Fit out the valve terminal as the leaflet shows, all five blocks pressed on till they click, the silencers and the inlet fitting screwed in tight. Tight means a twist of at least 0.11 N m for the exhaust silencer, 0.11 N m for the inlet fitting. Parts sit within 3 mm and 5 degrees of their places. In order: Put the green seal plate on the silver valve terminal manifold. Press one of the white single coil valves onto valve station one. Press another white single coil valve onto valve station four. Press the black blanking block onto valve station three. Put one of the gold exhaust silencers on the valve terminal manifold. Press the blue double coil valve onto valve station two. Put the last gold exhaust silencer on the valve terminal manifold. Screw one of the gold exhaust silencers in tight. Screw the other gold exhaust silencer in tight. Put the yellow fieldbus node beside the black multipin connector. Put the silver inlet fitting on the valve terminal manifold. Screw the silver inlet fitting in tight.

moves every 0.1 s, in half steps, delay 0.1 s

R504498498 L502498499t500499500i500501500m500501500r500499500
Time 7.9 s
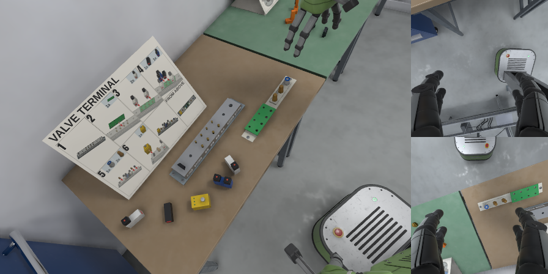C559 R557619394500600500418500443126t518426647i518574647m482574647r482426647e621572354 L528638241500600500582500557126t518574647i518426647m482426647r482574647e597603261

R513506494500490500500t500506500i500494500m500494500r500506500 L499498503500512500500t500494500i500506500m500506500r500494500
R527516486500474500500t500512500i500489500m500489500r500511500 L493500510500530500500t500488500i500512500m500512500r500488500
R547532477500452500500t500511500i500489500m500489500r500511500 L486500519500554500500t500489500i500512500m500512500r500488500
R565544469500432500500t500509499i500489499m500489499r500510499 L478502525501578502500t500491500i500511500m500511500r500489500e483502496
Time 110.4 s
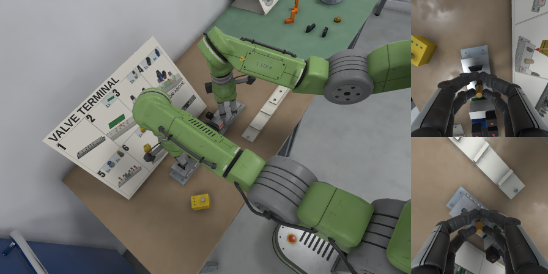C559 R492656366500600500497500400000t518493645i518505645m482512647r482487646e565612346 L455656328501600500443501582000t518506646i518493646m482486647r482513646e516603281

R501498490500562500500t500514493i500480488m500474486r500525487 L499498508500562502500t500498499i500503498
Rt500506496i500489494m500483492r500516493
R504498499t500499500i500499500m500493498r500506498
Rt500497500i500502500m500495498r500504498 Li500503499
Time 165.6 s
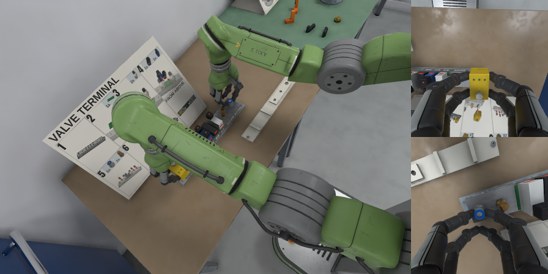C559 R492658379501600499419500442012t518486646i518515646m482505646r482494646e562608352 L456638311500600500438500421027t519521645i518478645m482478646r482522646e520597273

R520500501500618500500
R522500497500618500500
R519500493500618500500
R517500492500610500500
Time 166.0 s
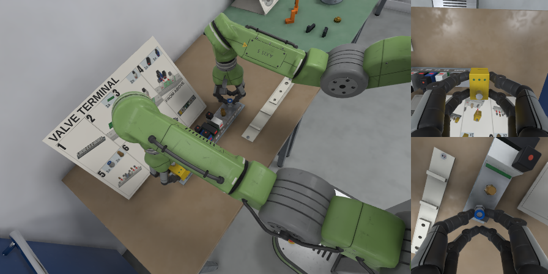C559 R496658379499600498405500530012t518486646i518515646m482505646r482494646e565612352 L456638311500600500438500421027t519521645i518478645m482478646r482522646e520597273

R511496492500572500500
R506492497
hold
hold
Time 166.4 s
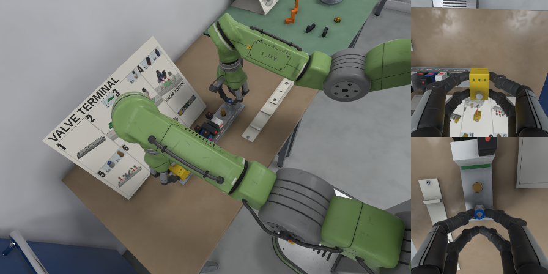C559 R498658378499600499426500567013t518486646i518515646m482505646r482494646e567615351 L456639311500600500438500421027t519521645i518478645m482478646r482522646e520597273

hold
Rt500509497i500489496m500489495r500511495 Lt500476489i500536482m500536481r500465482
R502496500500498502500t500503499i500496499m500496499r500504499
Rt500499500i500501500m500501500r500499500
R502492500500496500500t500499500r500499500
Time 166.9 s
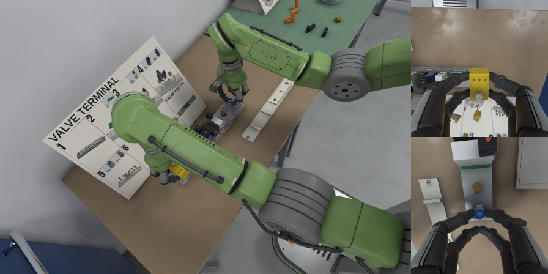C559 R497657378499600499425500566014t518485647i518516647m482506646r482493646e567615350 L456638311500600500438500421027t519521645i518478645m482478646r482522646e520597273

R502476500500492500500t500498499i500502499m500502499r500498499
R502460498500482500500t500498499i500502499m500502499r500498499
R500460498500452500500t500495500i500505500m500507500r500493500
R500472498500420500500m500512501r500489501
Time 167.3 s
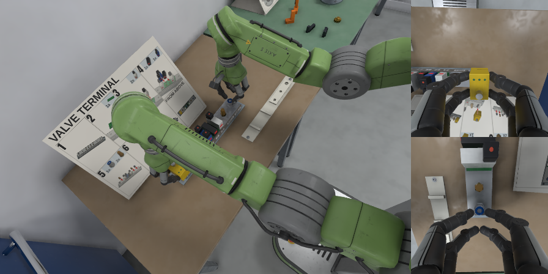C559 R497653378499600499421499561018t518483646i518517646m482508646r482492646e567613351 L456638311500600500438500421027t519521645i518478645m482478646r482522646e520597273

R498486498502398500500t500498501i500502501m500511501r500490501
R498494498502390500500
R498498498502386500500i500499500
R496498497500386502500
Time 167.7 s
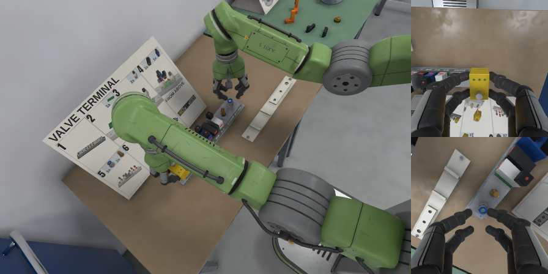C559 R496650378499600499400499501025t518480647i518521647m482519647r482481647e566609351 L456638311500600500438500421027t519521645i518478645m482478646r482522646e520597273

R496498497500386502500
R497498496502386500500t500500499
R498500498502386500500
R498500498500386500500
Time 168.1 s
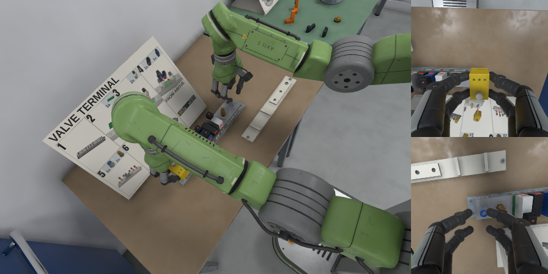C559 R495649377500600499438499422024t518480647i518520647m482520647r482480647e565606351 L456638311500600500438500421027t519521645i518478645m482478646r482522646e520597273

R496498499500386502500
R496498499502386502500
R497498496502386502500
R497498496500386500500
